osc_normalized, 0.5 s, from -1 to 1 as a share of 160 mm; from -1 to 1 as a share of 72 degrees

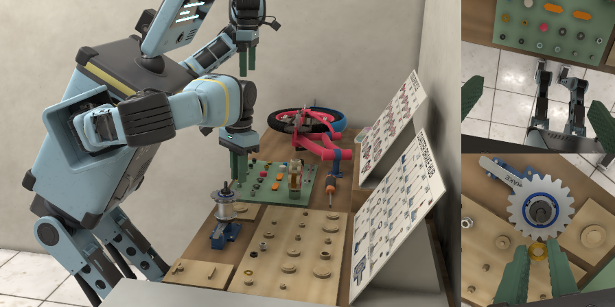R 420 -179 152, 1 0 -100, -74 68 0, 20. L 354 213 354, 0 0 -100, 0 -100 0, 110. Base. Camera 715 -1389 627, -24 92 -32, 97 25 -1

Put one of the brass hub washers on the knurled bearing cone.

[-0.154, -0.087, 0.147, 0.000, 0.000, 0.000, 1.00, 0.000, 0.000, 0.000, 0.000, 0.000, 0.000, -1.00, 0.000, 0.000, 0.000]
